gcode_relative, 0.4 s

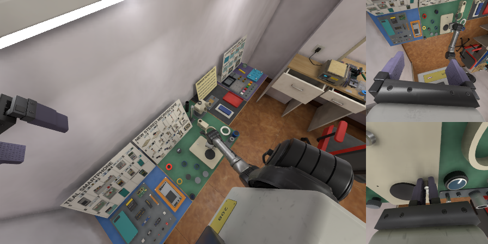R 224 -395 35, -16 -2 -99, 11 -99 0, 11. L 460 83 752, -16 -22 -96, -26 -93 26, 94. Base. Camera 203 -47 972, 31 -34 -89, -74 -68 0

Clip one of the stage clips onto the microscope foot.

T1 G91 G1 X-0.2 Y0.0 Z8.8 A0.0 B0.0 C0.0 S0.0
